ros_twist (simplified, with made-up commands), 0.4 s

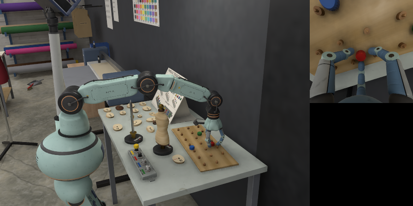R 661 -213 26, -1 0 -100, 87 50 -1, 40, tips 0 -28 146, 25 14 147, -24 14 146. Base. Camera -75 -1384 782, 32 88 -35, 93 -35 -5

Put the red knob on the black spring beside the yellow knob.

twist: {linear: {x: 0.000, y: 0.000, z: 0.000}, angular: {x: 0.00, y: 0.00, z: 0.00}}
gripper: {position: 0.029}
thumb: {thumb_x: 0.000, thumb_y: 0.016, thumb_z: 0.001}
index: {index_x: -0.018, index_y: -0.009, index_z: 0.000}
middle: {middle_x: 0.011, middle_y: -0.008, middle_z: 0.000}
cmd_vel: {linear: {x: 0.000, y: 0.000}, angular: {z: 0.000}}
